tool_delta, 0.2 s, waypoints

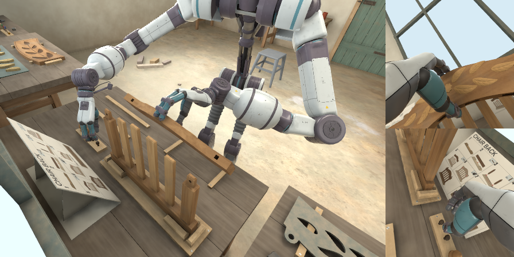R -409 668 714, 1 100 0, 5 0 -100, 34, tips 22 31 154, 34 85 154, 9 85 155. L -50 434 544, -54 55 -63, 38 83 40, 94, tips 22 3 154, 34 -112 155, 9 -112 154. Base. Camera 1465, 5 65 76, 100 -7 0

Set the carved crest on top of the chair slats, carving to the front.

R500500500500500500500t500500500i500501500m500500500 L501453502520500499485t502458499i499520500m500520497 B500500500
